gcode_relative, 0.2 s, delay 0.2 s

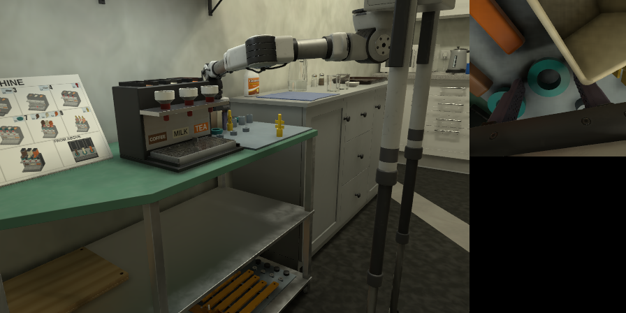R 794 138 831, -1 0 -100, -38 -92 1, 68. Base. Camera -147 1172 1103, 61 -74 -27, -78 -63 -3

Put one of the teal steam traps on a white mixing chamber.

G91 G1 X-0.3 Y-0.1 Z-0.1 A0.0 B0.2 C-0.1 S27.8
